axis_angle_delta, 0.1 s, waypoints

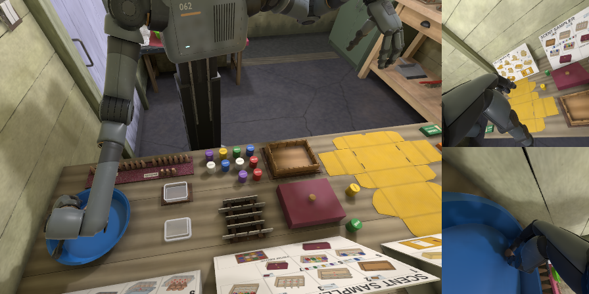R 362 -569 845, -35 20 -91, -68 -72 11, 1, tips 16 33 124, 24 58 125, 6 44 71, -13 41 64. L 371 420 1226, 1 0 -100, -98 -17 -1, 96, tips 17 13 122, 29 -106 123, 6 -107 125, -18 -107 121. Base. Camera 796 -207 1551, -59 21 -78, 35 94 -1

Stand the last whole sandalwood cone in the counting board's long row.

right position: 0.3 0.3 0.0; rotation: 0.00 0.00 1.00 6.0; gripper: 0.0; thumb: 0.1 0.3 -0.1; index: 0.0 -0.3 -0.1; middle: 0.0 0.0 0.1; ring: 0.0 0.0 0.0
left position: -0.1 0.0 0.0; rotation: -0.46 0.12 -0.88 0.9
base: 0.0 0.0 0.0
